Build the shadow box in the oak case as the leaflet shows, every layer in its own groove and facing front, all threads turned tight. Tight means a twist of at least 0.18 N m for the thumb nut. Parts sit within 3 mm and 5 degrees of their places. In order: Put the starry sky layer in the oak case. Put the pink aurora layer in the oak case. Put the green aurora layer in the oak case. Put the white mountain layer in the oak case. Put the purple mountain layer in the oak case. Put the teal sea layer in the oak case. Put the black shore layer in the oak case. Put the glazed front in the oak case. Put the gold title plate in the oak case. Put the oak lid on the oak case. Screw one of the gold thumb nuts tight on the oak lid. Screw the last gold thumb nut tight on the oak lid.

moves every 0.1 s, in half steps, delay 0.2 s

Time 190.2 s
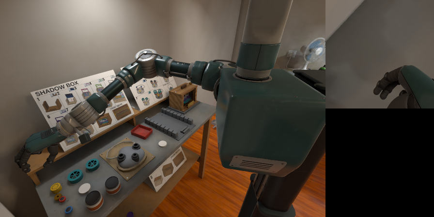C530 R396600336457589484433456440031t515524624i524570625m506570625r490540566l479539559e485540417

hold
hold
hold
Re498486492
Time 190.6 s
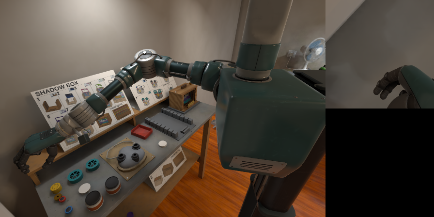C530 R396600336457589484433456440031t515524624i524570625m506570625r490540566l479539559e484540417

hold
R501504496501500498500e494482483
R500518500503500495500e490486478
R496530501504500491500e488480468
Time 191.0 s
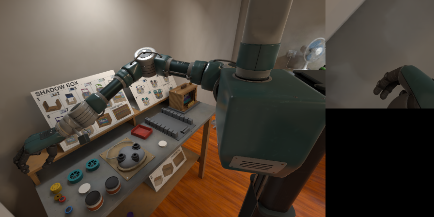C530 R396600336457589484433456440031t515524624i524570625m506570625r490540566l479539559e484538416

R495542503506500484500e484472452
R494548501509500477500
R494554501510498473500
R492540500508498475500
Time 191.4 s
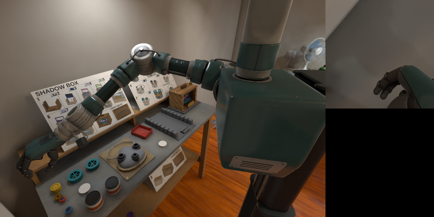C530 R395608337465593487429465439031t515524624i524570625m506570625r490540566l479539559e482534410

R494524501506500484500e490478424
R499516502506502490500e493506471
R504518507502500491500
R503518505500500492500
